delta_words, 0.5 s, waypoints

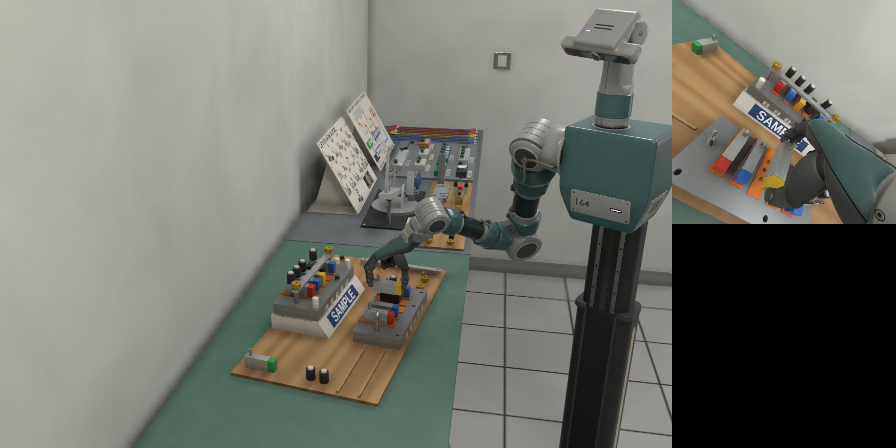R 126 842 1656, 0 100 0, -94 0 34, 71, tips 15 5 125, 24 91 125, 6 91 125, -10 43 56, -22 41 51. Base. Camera 959, 0 38 93, 100 1 0

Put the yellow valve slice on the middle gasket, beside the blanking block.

R right 2 down 29 away 1 tipaway 0 close 15t501521499i499490500m500490499r500499500l500500500 B500500500
